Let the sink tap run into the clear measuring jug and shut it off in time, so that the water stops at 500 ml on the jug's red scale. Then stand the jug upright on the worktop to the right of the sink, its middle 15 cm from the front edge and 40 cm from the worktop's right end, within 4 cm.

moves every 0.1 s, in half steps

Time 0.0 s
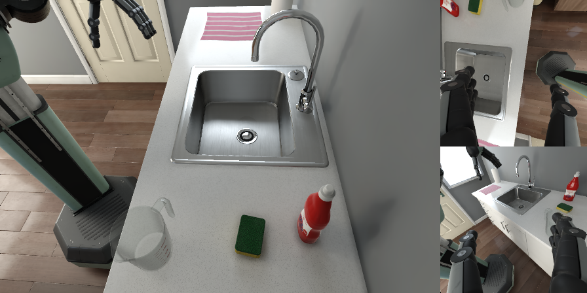C551 R375591305562537569571512430126t500425645i523574647m500574647r477574647e262590278 L433583409515595472401517503126t500576645i523426647m500426647r477426647e405525503

R497498501 L497498501
L500502500499498502500
L503506499497492505500e497494496
L508512497496484509500e494488495
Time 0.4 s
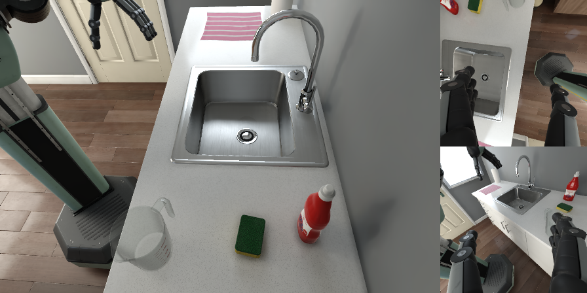C551 R374591305562537569570512430126t500425645i523574647m500574647r477574647e262590278 L434584408514595471401514499126t500576645i523426647m500426647r477426647e405525502

L512516494495476515500e505494494
L518526491491466522500e525512494
L524534487488458530500
L529542485485450535500
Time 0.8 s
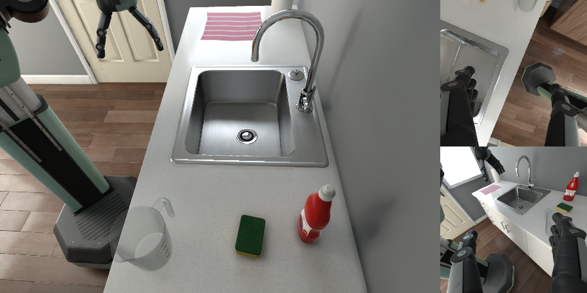C551 R374591305562537569570512430126t500425645i523574647m500574647r477574647e262590278 L438591406504594467404494471126t500576645i523426647m500426647r477426647e409527501

L532546484484444537500
L533546483483442539500
L531546482483442539500
L529548481483440539500
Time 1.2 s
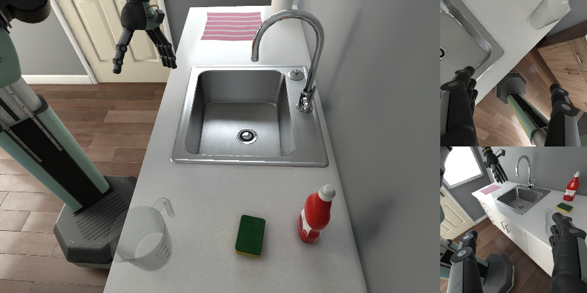C551 R375591305562537569570512430126t500425645i523574647m500574647r477574647e262590278 L446601401493589455431463437126t500576645i523426647m500426647r477426647e417539502

L529548481485438540500
L527544476485440540500
L524544465487440540500
L516538454489444541500
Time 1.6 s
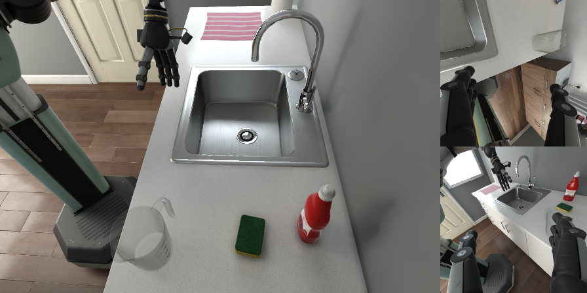C551 R375591305562537569570512430126t500425645i523574647m500574647r477574647e262590278 L452611395489581443479442422126t500576645i523426647m500426647r477426647e421547502

L508534442491444542500
L504530428492444543500
L495528413494444544500
L491524404496446545500
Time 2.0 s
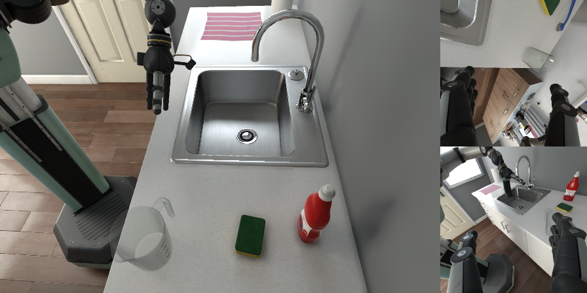C551 R375591305562537569570512430126t500425645i523574647m500574647r477574647e262590278 L453618378489574434531440426126t500576645i523426647m500426647r477426647e430558496

L490520402498446546500
L487522398497446547500
L487522398495446547500
L487520403496446545500
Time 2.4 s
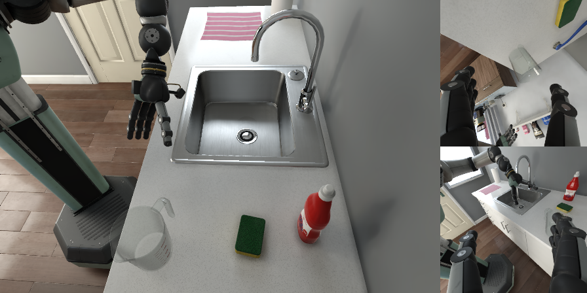C551 R375591305562537569571512430126t500425645i523574647m500574647r477574647e262590278 L451624355490569428575458449126t500576645i523426647m500426647r477426647e440576482

L486520400498446546500
L486518404497450543500
L487518412496454540500e517554419
L490516429497460534500
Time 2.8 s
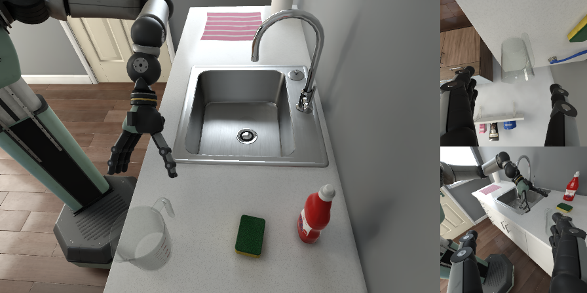C551 R375591305562537569571512430126t500425645i523574647m500574647r477574647e261590278 L449628335495566425597486482126t500576645i523426647m500426647r477426647e445591465

L492510443498468528500
L493508459498478521500
L493504472498484513500
L495502487499492506500
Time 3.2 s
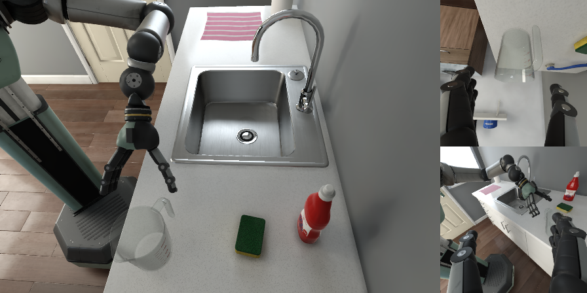C551 R374591305562537569571512430126t500425645i523574647m500574647r477574647e261590278 L448630326498564424600499497126t500576645i523426647m500426647r477426647e446596455

hold
L499498502
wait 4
L496496503
hold
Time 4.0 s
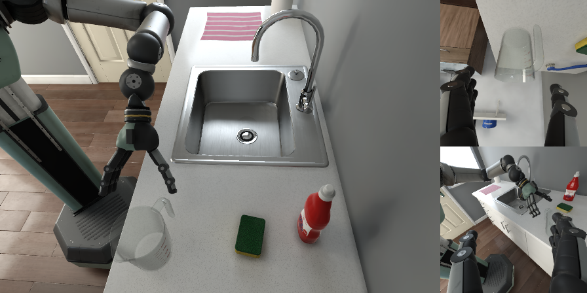C551 R374591305562537569571512430126t500425645i523574647m500574647r477574647e261590278 L448630326498564424600500497126t500576645i523426647m500426647r477426647e446597455

hold
hold
L501506494
L503516484
L502526468
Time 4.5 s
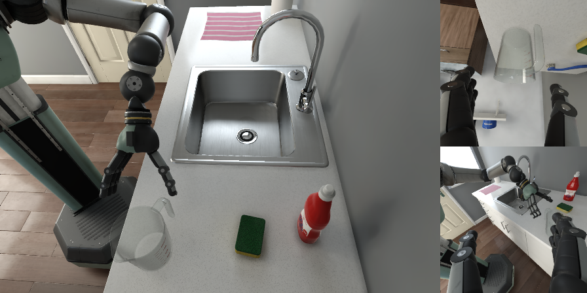C551 R374591305562537569571512430126t500425645i523574647m500574647r477574647e261590278 L448632325498564424600500497126t500576645i523426647m500426647r477426647e446598453

L504536455
L502538450
L499534451
L496528458
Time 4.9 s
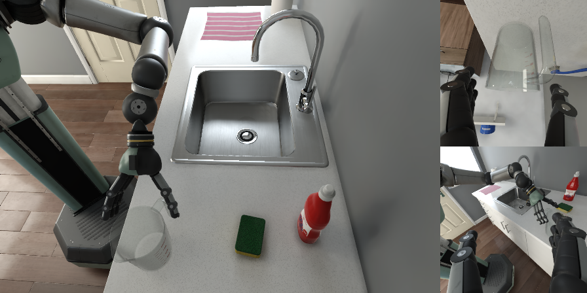C551 R375591305562537569571512430126t500425645i523574647m500574647r477574647e261590278 L449640314498564424600500497126t500576645i523426647m500426647r477426647e445603443

L496524467
L497518474
L497516479
L498512486
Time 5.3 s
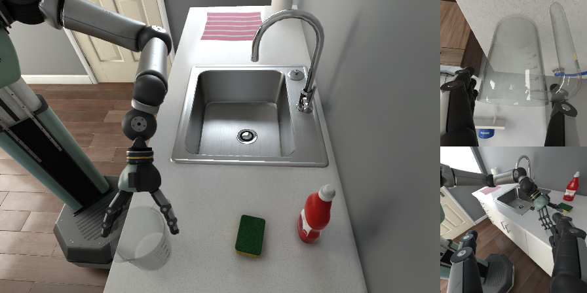C551 R374591305562537569571512430126t500425645i523574647m500574647r477574647e261590278 L448645307498564424600500497126t500576645i523426647m500426647r477426647e444606437

L500506491
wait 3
Lt500496500i500504500m500504500r500504500
Lt500495500i500505500m500505500r500505500
Lt500495500i500505500m500505500r500505500
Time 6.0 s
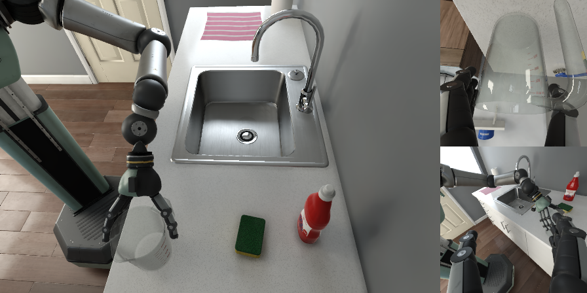C551 R374591305562537569571512430126t500425645i523574647m500574647r477574647e261590278 L448646306498564424600500497123t500572645i523430647m500430647r477430647e444607436

Lt500496500i500504500m500504500r500504500
Lt500496500i500505500m500505500r500505500
Li500504500m500504500r500505500
Lt500497500i500504500m500504500r500499500
Lt500497500i500504500m500504500
Lt500502500i500504500m500504500
Li500504500m500499500
Li500504500
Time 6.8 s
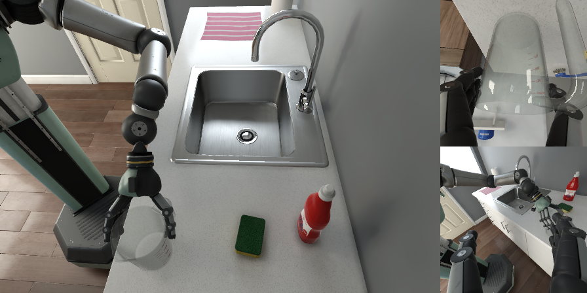C551 R374591305562537569571512430126t500425645i523574647m500574647r477574647e261590278 L448646306498564424600500497116t500570645i523441647m500436647r477432647e444607436

Li500504500
Lt500497500i500499500
Lt500487502i500503500m500506501r500505501
Lt500478503i500508501m500511502r500510502
Lt500474503i500515502m500514502r500513503
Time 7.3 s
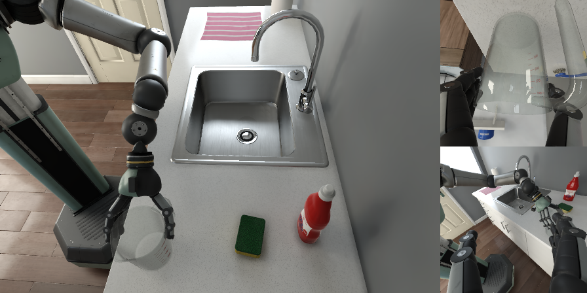C551 R374591305562537569571512430126t500425645i523574647m500574647r477574647e261590278 L448646306498564424600500497109t500564646i523441647m500437647r477435647e444607436

L497494501i500516501m500515502
L497488501t500476502i500517501m500516502r500511502
L500476504500498500500t500475502i500516501m500515502
L503462508500496500500
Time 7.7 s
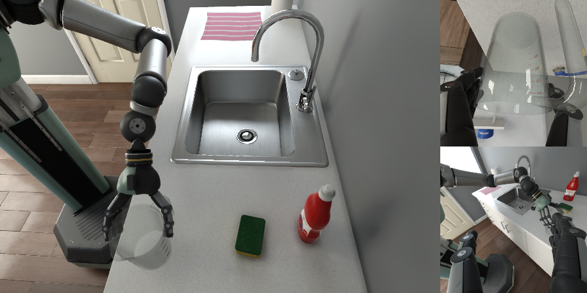C551 R374591305562537569571512430126t500425645i523574647m500574647r477574647e261590278 L449643306499565424600500498109t500564646i523442647m500438647r477437647e444606436

L507456517500494500500
L514458527500490500500
L516468530500490500500
L513478524498492499500
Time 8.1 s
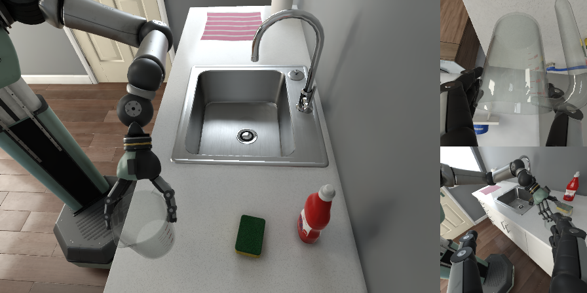C551 R374591305562537569571512430126t500425645i523574647m500574647r477574647e261590278 L452635311503564424600500505109t500564645i523442647m500438647r477437647e446603439

L507488517
L501494507500498500500
hold
L497498501
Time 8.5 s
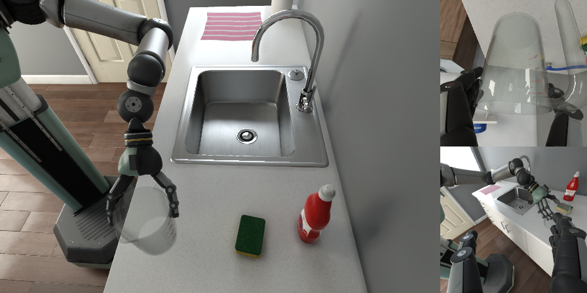C551 R374591305562537569571512430126t500425645i523574647m500574647r477574647e261590278 L452634312505564424600500506109t500564645i523442647m500438647r477437647e446602441

hold
L501498507500498500500
L506496514500494500500
L513496528500490500500
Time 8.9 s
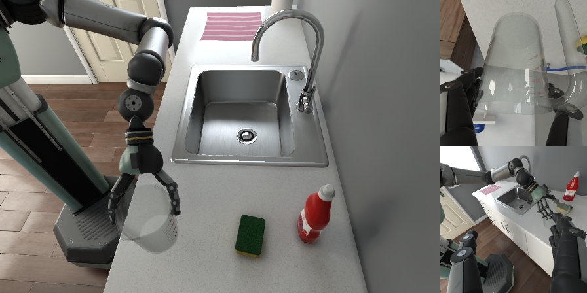C551 R374591305562537569571512430126t500425645i523574647m500574647r477574647e261590278 L454634314507564424600500509109t500564645i523442647m500438647r477437647e446602442

L523496544500484500500
L533498560500476500500
L542496574498470499500
L548496583500468500500
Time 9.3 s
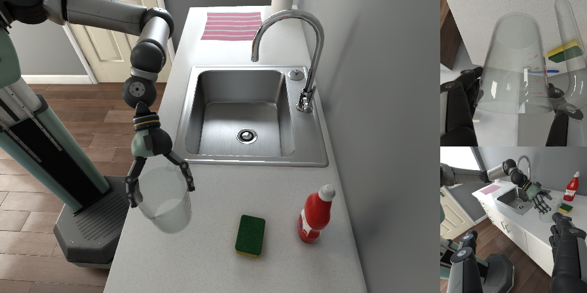C551 R374591305562537569571512430126t500425645i523574647m500574647r477574647e261590278 L462634327521564426596500528109t500564645i523442647m500438647r477437647e445600453

L552496590500466500500
L552498590500464500500
L552498590500464500500
L551496587500464500500
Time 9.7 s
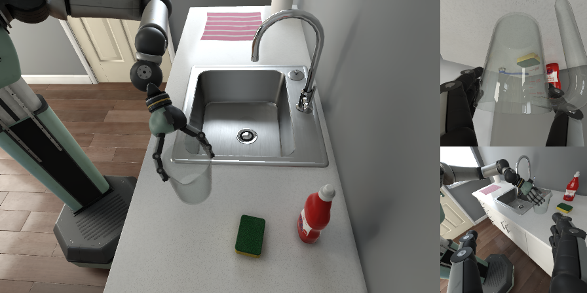C551 R375591305562537569571512430126t500425645i523574647m500574647r477574647e261590278 L474634347540564435585500552109t500564645i523442647m500438647r477437647e443593469

L551496587501464498500
L549500586501464498500
L550502589500464500500
L548504594500464500500
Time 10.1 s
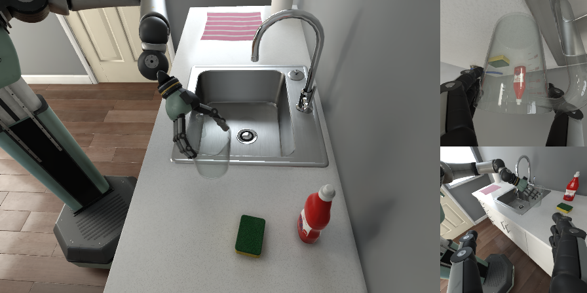C551 R375591305562537569571512430126t500425645i523574647m500574647r477574647e261590278 L486634366556564448568500573109t500564645i523442647m500438647r477437647e441584480

L542506592500466500500
L543512594500464500500
L540512591500464500500
L540516593503464499500
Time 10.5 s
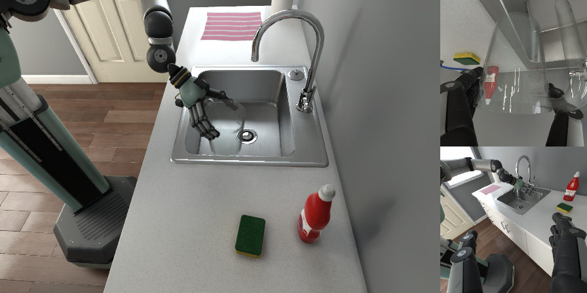C551 R375591305562537569571512430126t500425645i523574647m500574647r477574647e261590278 L496637386568564464547500588109t500564645i523442647m500438647r477437647e437574487

L540520593501466498500
L537528589500466500500
L535536584500466500500
L530548579500466500500
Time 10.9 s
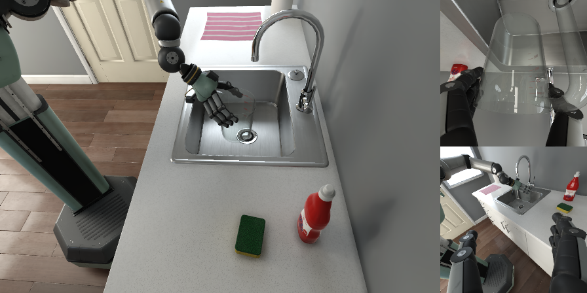C551 R375591305562537569571512430126t500425645i523574647m500574647r477574647e261590278 L505644405575564482523500597109t500564645i523442647m500438647r477437647e436569490

L530556577500466500500
L528562576502466501500
L529564574503466499500
L525566572501468498500
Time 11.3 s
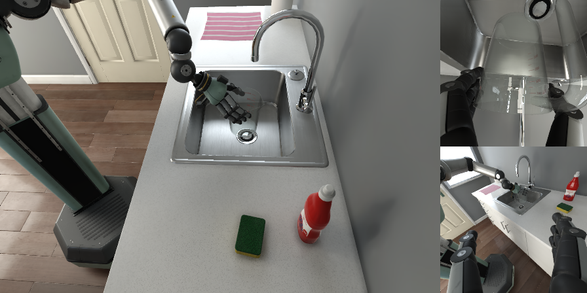C551 R375591305562537569570512430126t500425645i523574647m500574647r477574647e262590278 L512658422577564502498499600109t500564645i523442647m500438647r477437647e436574489

L524566569500470500500
L522564560500474500500
L518562546500478500500
L510564534500484500500
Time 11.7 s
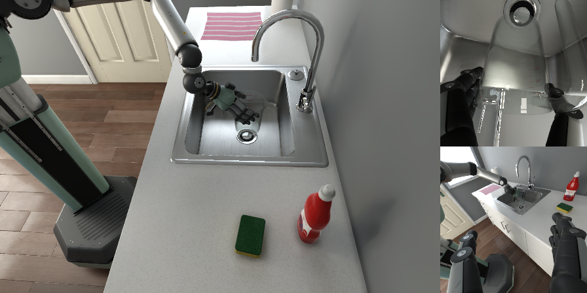C551 R375591305562537569570512430126t500425645i523574647m500574647r477574647e261590278 L517673434575564516479500598109t500564645i523442647m500438647r477437647e437582487

L504558520501490498500
L499554511e502536483
L498546504e503526484
L498534499e502522487
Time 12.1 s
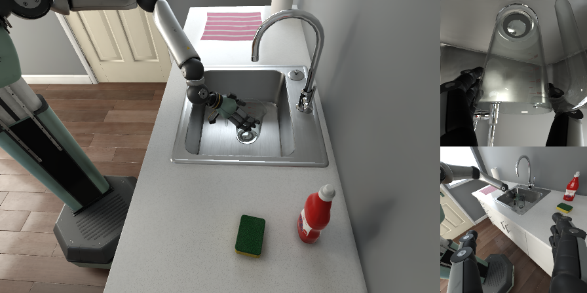C551 R375591305562537569571512430126t500425645i523574647m500574647r477574647e261590278 L518685436575564518476500597109t500564645i523442647m500438647r477437647e437590483

L496524500
L496516500
L497508501
L496504500499500502500
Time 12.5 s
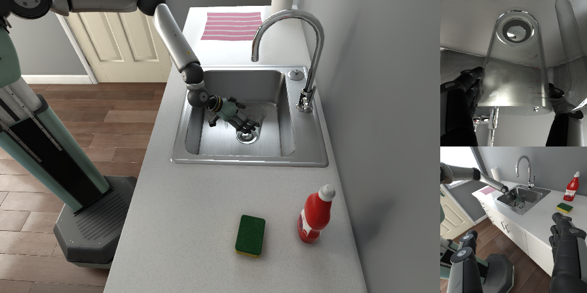C551 R374591305562537569571512430126t500425645i523574647m500574647r477574647e261590278 L518688437575564518476500597109t500564645i523442647m500438647r477437647e437592482

hold
R499500502
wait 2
Lt500488502i500508501m500508501r500505501
L496500500t500501500i500500501m500500501r500500501
L496498500i500499500m500499500r500499500
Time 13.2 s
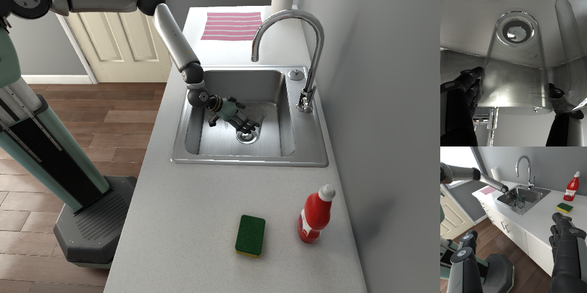C551 R375591305562537569571512430126t500425645i523574647m500574647r477574647e262590278 L518688436574564518476500597110t500565645i523441647m500437647r477436647e437592482

L496496500
L494494499t500500501i500499500m500499500r500500501
L492490498i500499500m500499500r500499500
L489484499t500504500i500495500m500495500r500496500
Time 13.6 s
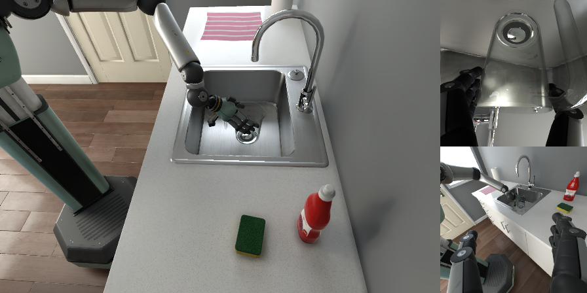C551 R375591305562537569571512430126t500425645i523574647m500574647r477574647e261590278 L517687436574564518476500597114t500567645i523439647m500435647r477434647e437592483

L487480498t500508500i500489500m500493500r500492500
L484474497t500506501i500493501
L482468496t500505500i500494500m500495500
L481454498i500496500
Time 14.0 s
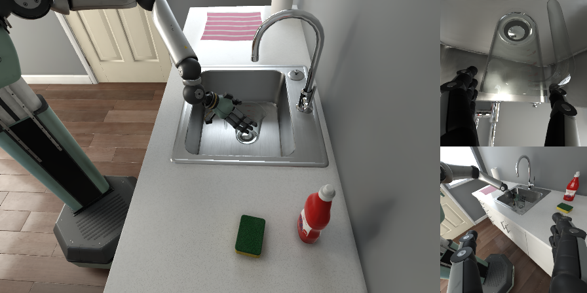C551 R375591305562537569571512430126t500425645i523574647m500574647r477574647e261590278 L514682435574564518476500597126t500575646i523430647m500427647r477425647e437588484

L479442497r500501500
L479438497
L482440496
L488454497
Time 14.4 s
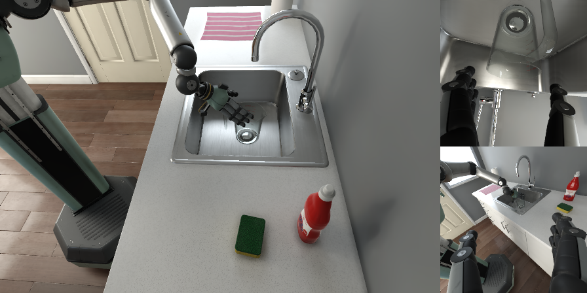C551 R375591305562537569571512430126t500425645i523574647m500574647r477574647e261590278 L510670435574564518476500597126t500576645i523426647m500426647r477427647e437581487

L492468498
L493486501
L496494500
hold
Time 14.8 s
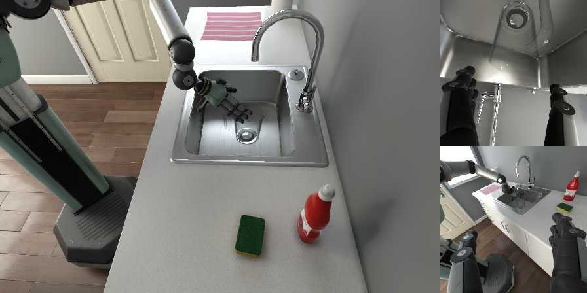C551 R375591305562537569571512430126t500425645i523574647m500574647r477574647e262590278 L509666434574565518476500597126t500576645i523426647m500426647r477426647e437579487

hold
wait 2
L498498499
L496498498
hold
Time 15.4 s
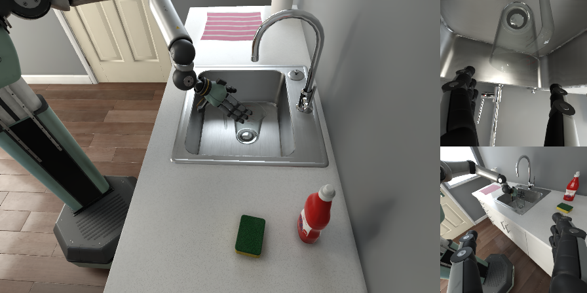C551 R375591305562537569571512430126t500425645i523574647m500574647r477574647e261590278 L509666434574565518476500597126t500576645i523426647m500426647r477426647e437580487

hold
hold
L503496499t500496500i500503500m500504500r500503500
L506492496t500493500i500507500m500507500r500507500
L512488493499500497500t500490500i500509500m500510500r500509500
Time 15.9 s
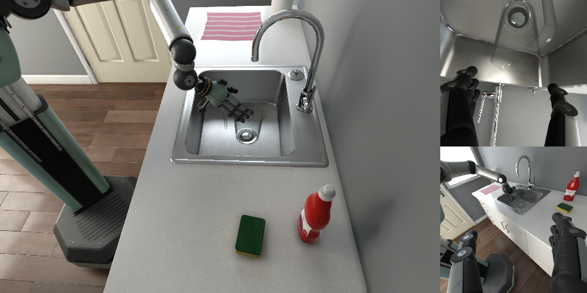C551 R375591305562537569571512430126t500425645i523574647m500574647r477574647e261590278 L510666433574564518476500597121t500571646i523432647m500432647r477432647e437580487

L519486489t500490499i500510499m500510499r500510499
L527482486501498498500t500491499i500510499m500510499r500510499
L535478483t500493499i500510499m500510499r500510499
L539474479501498498500t500494500i500510500m500510500r500510500
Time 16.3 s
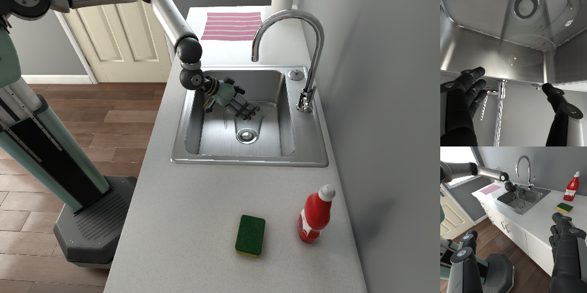C551 R375591305562537569570512430126t500425645i523574647m500574647r477574647e261590278 L517662430575564519475500597098t500560645i523444646m500445646r477445646e438583484

L543472476501498498500t500494500i500511500m500511500r500510500
L545472475501498498500t500493499i500511500m500511500r500511500
L545470475499498497500t500492499i500512500m500512500r500512500
L544470477499496497500t500491500i500511500m500512500r500512500
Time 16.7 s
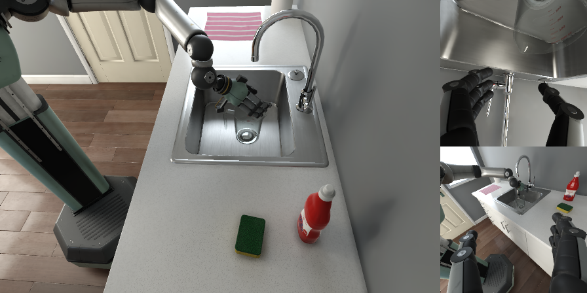C551 R375591305562537569571512430126t500425645i523574647m500574647r477574647e261590278 L527656425575563521473500596077t500553645i523458646m500458646r477458647e440588479

L544470479t500491500i500512500m500512500r500512500
L542470478501498498500t500490500i500512500m500512500r500512500
L541468480t500490500i500512500m500512500r500512500
L541466480t500490500i500506500m500506500r500505500
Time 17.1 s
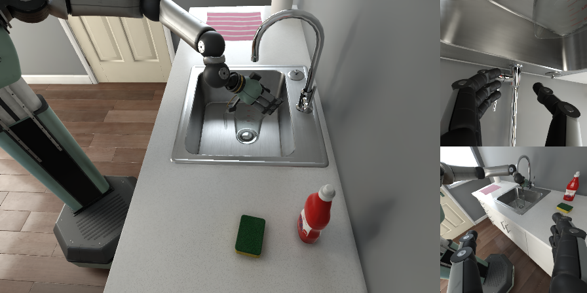C551 R375591305562537569571512430126t500425645i523574647m500574647r477574647e261590278 L537650420575563522472500596053t500543645i523471647m500472646r477472647e442592472

L539466483500498500500t500490500i500505500m500505500r500505500
L537464487t500489500i500504500m500503500r500504500
L537464489t500488500
L537462489500498500500t500498500r500502500
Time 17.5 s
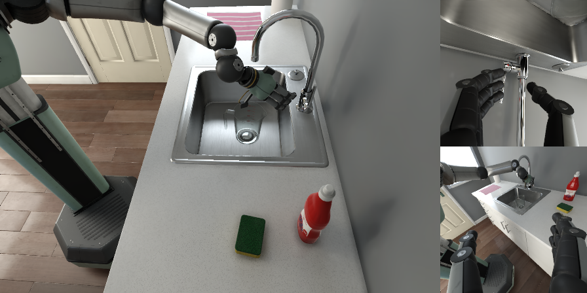C551 R375591305562537569571512430126t500425645i523574647m500574647r477574647e261590278 L546643417574563523471500596038t500531645i523476647m500475646r477476647e445593465

L535462488t500492498i500505499m500506499r500506499
L532464489t500498500i500501500m500501500r500501500
L529468492499500502500t500498500
L523472493t500494499i500502500m500502500r500502500
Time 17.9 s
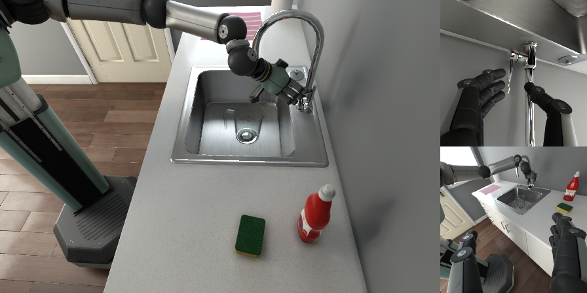C551 R375591305562537569571512430126t500425645i523574647m500574647r477574647e261590278 L553637415573564523470500595033t500528645i523477646m500477646r477478646e447592458

L518478495t500499500i500498500m500498500r500498500
L511484496t500499500i500499500m500499500r500499500
L505490498t500500501i500498500r500498500
L501492498
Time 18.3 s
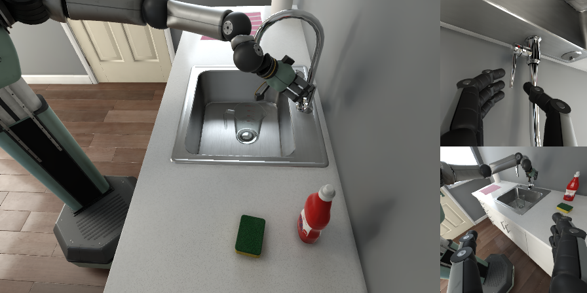C551 R375591305562537569571512430126t500425645i523574647m500574647r477574647e261590278 L556634414573564523470500595032t500526645i523477646m500477646r477477646e448590455

hold
hold
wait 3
L496496503
hold
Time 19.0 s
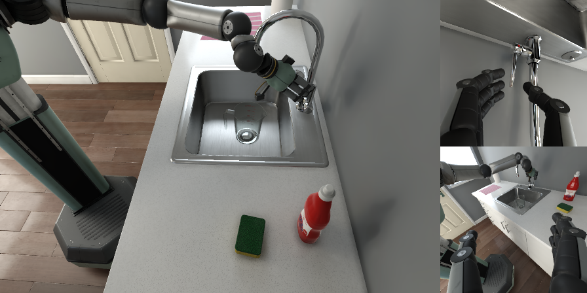C551 R375591305562537569571512430126t500425645i523574647m500574647r477574647e261590278 L556634414573564523470500595031t500526645i523476646m500477646r477476646e448590455

hold
hold
L499500502
L505504504
L513510506
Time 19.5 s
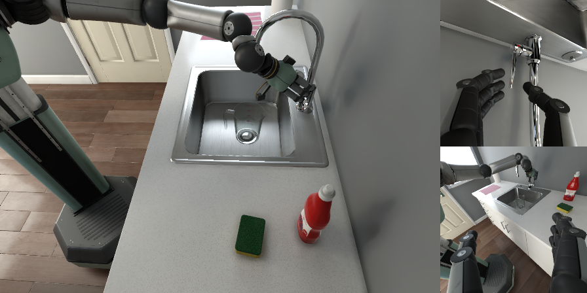C551 R375591305562537569571512430126t500425645i523574647m500574647r477574647e261590278 L557635415573564523470500595031t500526645i523476646m500477646r477476646e448590455

L519514507
L522518509
L523518511
L522518510
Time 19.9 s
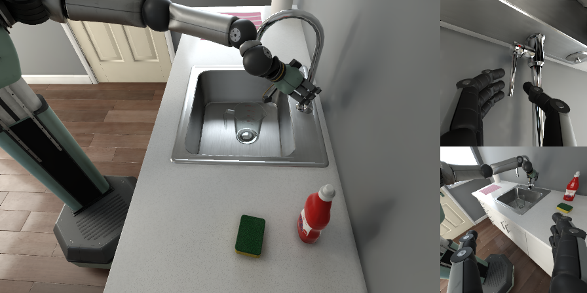C551 R375591305562537569571512430126t500425645i523574647m500574647r477574647e261590278 L563640417573564523470499595031t500526645i523476646m500477646r477476646e449591452

L520516510
L514510507
L507506503
L502502501
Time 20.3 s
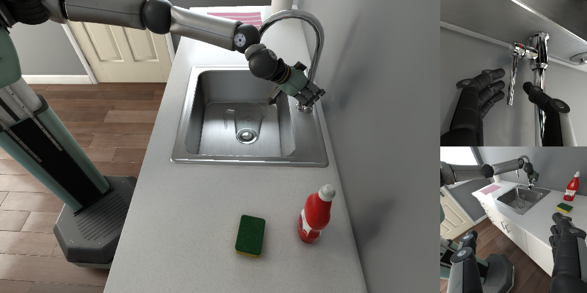C551 R375591305562537569571512430126t500425645i523574647m500574647r477574647e261590278 L566643418573564523470500595031t500526645i523476646m500477646r477476646e449591449

hold
hold
L495496502
hold
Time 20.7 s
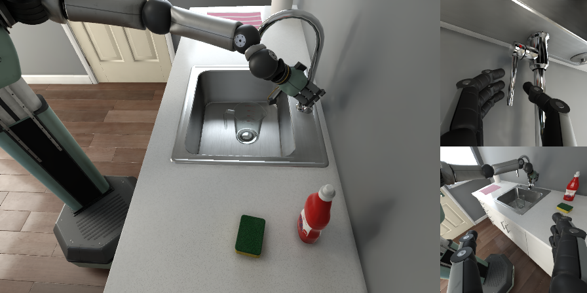C551 R375591305562537569571512430126t500425645i523574647m500574647r477574647e261590278 L566642418573564523470500595031t500526645i523476646m500477646r477476646e449591449

Lt500498500i500501500m500501500r500501500
Lt500495500i500504500m500504500r500505500
Lt500495500
Lt500495500i500504500m500504500r500505500
Lt500495500i500504500m500504500r500505500
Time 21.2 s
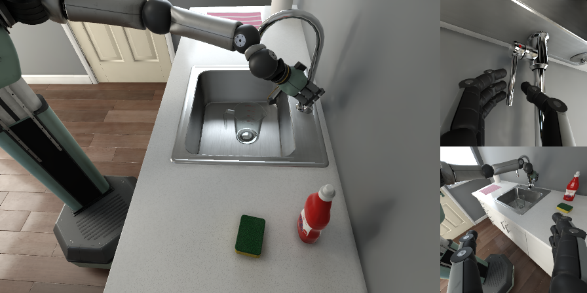C551 R375591305562537569571512430126t500425645i523574647m500574647r477574647e261590278 L566643418573564523470500595023t500521645i523480646m500480646r477481646e449591449

Lt500495500i500504500m500504500r500505500
Lt500495500i500504500m500504500r500505500
Lt500495500i500504500m500504500r500505500
Lt500495500i500504500m500499500r500505500
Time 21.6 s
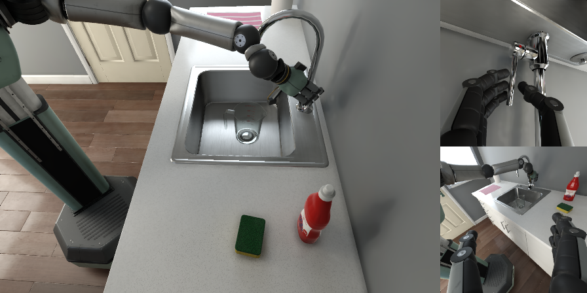C551 R375591305562537569571512430126t500425645i523574647m500574647r477574647e261590278 L566643418573564523470500595015t500516645i523484646m500484647r477487646e449591449

Lt500495500i500504500r500505500
Lt500495500i500504500r500505500
Lt500495500i500504500r500505500
Lt500495500i500505500r500505500
